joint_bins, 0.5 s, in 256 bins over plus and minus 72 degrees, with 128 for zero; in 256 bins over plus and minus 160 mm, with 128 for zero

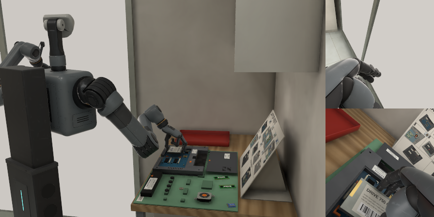R joints 27 23 -41 93 -1 -106 101, 575 -186 49, 0 1 -100, 48 -88 -1, 65, tips 17 7 124, 27 88 125, 6 88 125, -13 42 57. L joints -41 54 86 133 -104 102 -66, 311 477 411, 75 -20 -63, 12 -90 43, 96, tips 17 13 122, 29 -106 123, 6 -107 125, -18 -107 121. Torso joints 683. Base. Camera -746 -1243 666, 74 63 -23, 65 -76 -3

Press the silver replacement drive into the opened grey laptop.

126 128 127 127 126 131 130 133 128 128 128 128 128 128 128 128 128 128 128 128 128 128 128 128 128 128 128 255 128 128 128 128 128 128 128 128 128 128 128 128 128 128 128 128
